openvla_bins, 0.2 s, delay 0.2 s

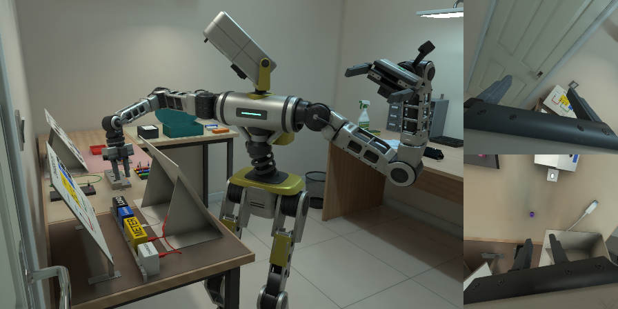R -431 84 1384, 14 98 15, 65 -21 73, 34. L 313 -157 788, -80 26 -54, -57 -59 57, 110. Base. Camera 581, 2 -96 -28

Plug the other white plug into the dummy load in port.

138 127 148 129 156 136 78 128 128 128 128 128 128 255 128 128 128
